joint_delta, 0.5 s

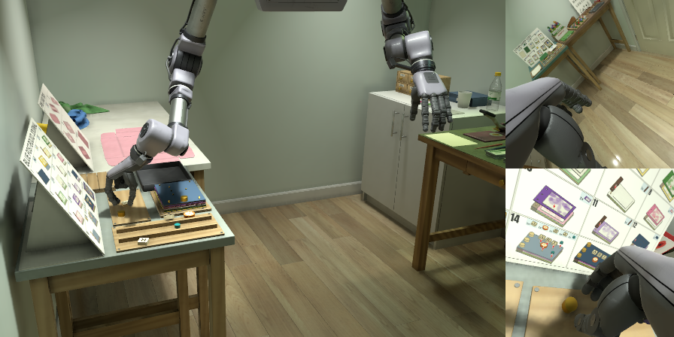R joints -25 20 82 -17 -69 119, 180 -524 41, 1 0 -100, -25 -97 0, 27, tips 15 26 125, 22 68 126, 5 67 126, -11 40 66, -27 38 59. L joints -56 26 143 -1 -51 26, 217 314 266, 0 0 -100, -100 0 0, 96, tips 15 12 123, 26 -105 124, 5 -106 125, -16 -106 122, -40 -102 103. Torso joints 784. Base. Camera 1489 -252 595, -94 7 -33, 8 100 0

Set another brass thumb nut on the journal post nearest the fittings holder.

R510495485493506502500t500500500i500500500r500501500l500500499 L500500500500500500500 B500500500
